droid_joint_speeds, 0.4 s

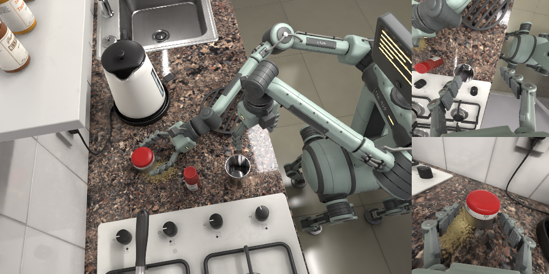R joints 110 9 -122 61 -127 28 78, 887 12 24, 90 23 -38, 24 -97 0, 95. L joints 137 15 -111 61 -47 106 -25, 564 79 185, 0 0 -100, -93 -37 0, 91. Torso joints 231. Camera 700 476 940, -1 -49 -87, -99 15 -7

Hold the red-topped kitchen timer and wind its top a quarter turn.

[0.30, 0.28, 0.04, 0.64, -0.12, 0.25, 0.21, 0.18, 0.00, 0.00, 0.00, 0.01, 0.00, -0.01, 0.00, 0.21, 0.003]
